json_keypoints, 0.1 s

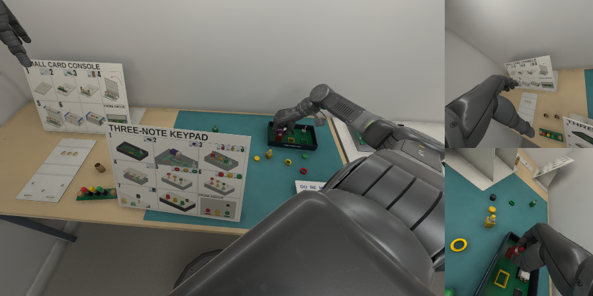R 349 -553 44, 0 0 -100, 69 73 0, 6, tips 16 32 124, 16 60 125, 7 45 63, -10 42 56, -22 42 51. L 602 59 467, 0 0 -100, -100 0 0, 96, tips 15 12 123, 21 -106 124, 4 -106 125, -13 -107 122, -28 -104 102. Base. Head -35 52. Camera 55 -46 644, 50 -35 -80, -57 -82 0
{"right": {"points": [349.2, -552.8, 163.8, 340.2, -562.3, 43.8, 357.9, -543.5, 43.7], "thumb": [15.9, 31.6, 124.0], "index": [16.2, 60.0, 125.1], "middle": [6.8, 45.0, 63.0], "ring": [-10.3, 42.5, 56.2], "little": [-21.7, 41.6, 51.1]}, "left": {"points": [602.1, 58.7, 587.1, 544.4, 59.1, 466.9, 660.4, 59.1, 467.3], "thumb": [15.1, 12.0, 123.1], "index": [21.1, -105.7, 124.2], "middle": [4.0, -106.2, 125.3], "ring": [-12.5, -106.9, 121.5], "little": [-28.1, -104.4, 102.2]}, "base": [0.0, 0.0, 0.000], "head": [-0.612, 0.912]}

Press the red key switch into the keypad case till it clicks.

{"right": {"points": [348.8, -553.2, 158.4, 341.8, -560.6, 38.4, 355.5, -546.0, 38.4], "thumb": [19.5, 61.1, 111.9], "index": [20.9, 32.1, 111.2], "middle": [6.8, 44.6, 63.2], "ring": [-10.6, 42.5, 55.9], "little": [-21.3, 41.6, 51.0]}, "left": {"points": [602.0, 58.7, 587.1, 544.4, 59.0, 467.0, 660.4, 58.9, 467.3]}, "base": [0.0, -0.1, 0.000]}
